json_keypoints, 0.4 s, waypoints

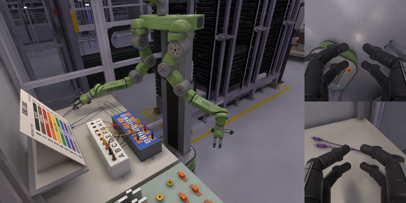R 639 -410 907, 78 -46 -42, -51 -86 0, 17, tips 18 -16 147, 18 17 146, -18 16 146, -18 -16 146. L 4 488 671, 0 1 -100, 89 47 0, 24, tips 18 20 146, 18 -20 147, -18 -20 147, -18 20 147. Base. Camera 952 935 1586, -56 -67 -49, -74 67 -6
{"right": {"points": [546.1, -354.0, 958.0, 648.9, -394.0, 907.4, 630.0, -425.4, 907.2], "thumb": [18.3, -16.1, 146.8], "index": [18.4, 16.6, 146.3], "middle": [-18.4, 16.3, 146.3], "ring": [-18.4, -16.3, 146.3]}, "left": {"points": [4.2, 486.3, 791.2, 23.3, 497.8, 671.3, -15.3, 477.6, 671.1], "thumb": [18.5, 19.8, 146.5], "index": [18.4, -19.7, 146.6], "middle": [-18.4, -19.8, 146.6], "ring": [-18.4, 19.7, 146.6]}, "base": [0.0, 0.0, 0.000]}

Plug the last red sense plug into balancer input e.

{"right": {"points": [545.4, -351.1, 959.5, 648.3, -391.2, 909.1, 629.3, -422.9, 909.0], "thumb": [18.3, -16.3, 146.9], "index": [18.4, 16.8, 146.4], "middle": [-18.4, 16.5, 146.4], "ring": [-18.4, -16.1, 145.8]}, "left": {"points": [3.8, 488.4, 789.6, 22.7, 499.6, 669.6, -15.6, 479.5, 669.5], "index": [18.4, -19.6, 146.6], "middle": [-18.4, -19.7, 146.5], "ring": [-18.4, 19.4, 146.5]}, "base": [-34.7, 101.1, -0.002]}
